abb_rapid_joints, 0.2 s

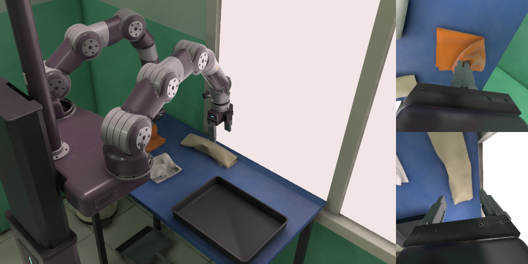R joints -12 62 12 66 -1 37 103, 573 -81 114, 7 0 -100, 100 1 7, 78. L joints -9 52 18 96 -44 24 56, 436 193 80, -3 30 -96, -8 95 30, 2. Torso joints 809. Base. Camera -444 -913 1041, 60 56 -58, 69 -72 1
T_ROB_R: MoveAbsJ [-12.3,61.5,11.8,65.5,-1.2,37.0,102.7], vmax, fine, tool0;
T_ROB_R: g_MoveTo 78.4;
T_ROB_L: MoveAbsJ [-9.2,52.4,17.8,96.0,-44.2,24.4,56.2], vmax, fine, tool0;
T_ROB_L: g_MoveTo 2.4;
Set_torso [808.5];
Set_base [0.0,0.0,0.0];

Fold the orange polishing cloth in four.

T_ROB_L: MoveAbsJ [-9.1,52.4,17.8,96.1,-44.2,24.3,56.1], vmax, fine, tool0;
T_ROB_L: g_MoveTo 5.4;
Set_base [0.0,0.1,0.0];
